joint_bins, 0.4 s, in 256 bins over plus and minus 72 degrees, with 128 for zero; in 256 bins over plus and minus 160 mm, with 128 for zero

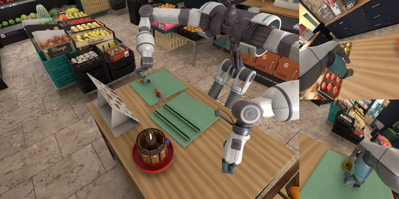R joints 121 60 -125 117 66 -98 158, 570 -419 885, 1 -1 -100, -14 -99 1, 37, tips 23 19 142, 23 98 143, 9 54 93. L joints 136 74 -121 105 58 -66 73, 720 534 1044, 0 0 -100, -83 -55 0, 12, tips 21 -35 153, 23 -81 155, 8 -54 92. Torso joints 484. Base. Camera 1136 698 1806, -36 -64 -68, -82 56 -10

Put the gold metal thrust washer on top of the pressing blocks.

127 128 128 127 127 129 128 79 128 128 128 128 128 128 128 128 128 128 128 128 128 128 128 128 26 128 128 128 128 128 128 128 128 128 128 128 128 128
